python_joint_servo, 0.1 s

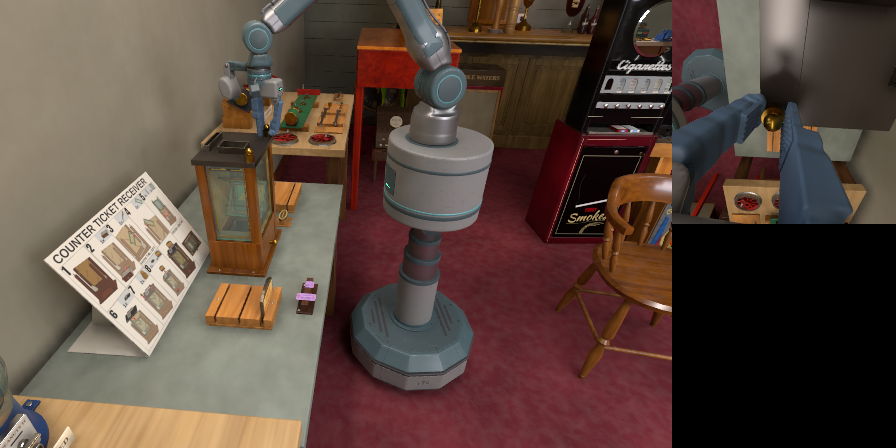R joints -13 28 99 0 52 123, 569 122 361, 1 0 -100, 94 -35 1, 22. Torso joints 243. Base. Camera 432 1265 743, -6 -85 -52, -100 6 2
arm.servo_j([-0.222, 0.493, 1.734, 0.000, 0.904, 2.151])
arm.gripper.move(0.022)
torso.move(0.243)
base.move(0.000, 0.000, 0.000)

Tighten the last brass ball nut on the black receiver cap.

arm.servo_j([-0.219, 0.496, 1.730, -0.001, 0.906, 2.157])
arm.gripper.move(0.035)
